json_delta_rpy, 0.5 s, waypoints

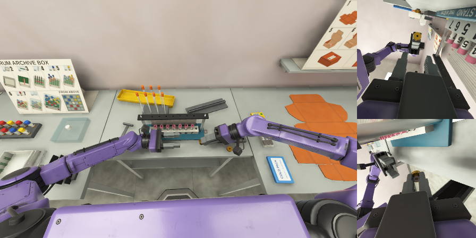R 365 -137 92, 1 80 -60, -4 -60 -80, 15. L 371 -10 104, -2 -100 0, 100 -2 0, 40. Base. Head -3 56. Camera 121 -3 649, 56 -3 -83, -5 -100 0

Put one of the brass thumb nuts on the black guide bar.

{"right": {"position": {"x": 2.2, "y": 35.4, "z": 8.9}, "rotation": {"roll": 25.2, "pitch": -2.0, "yaw": -0.2}, "grip": 0.00}, "left": {"position": {"x": 0.0, "y": 0.0, "z": 0.1}}, "base": {"forward": 0.1, "left": 0.0, "turn_left": 0.0}, "head": {"pan": 0.0, "tilt": -0.1}}
